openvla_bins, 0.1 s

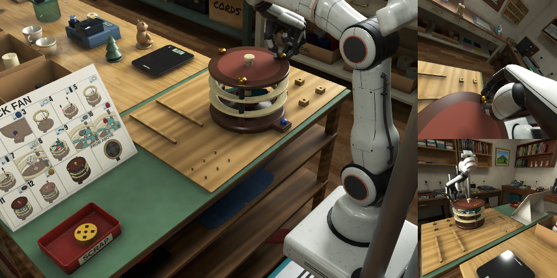R 233 -279 1410, 2 77 64, 97 -18 18, 17, tips 16 49 176, 35 86 177, 9 87 178, -14 61 80, -31 59 72. Base. Camera 883, -3 -78 -62

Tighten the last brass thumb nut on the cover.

128 129 128 125 106 110 37 128 128 128 128 130 128 128 129 128 128 128 128 128 128 128 128 128 128
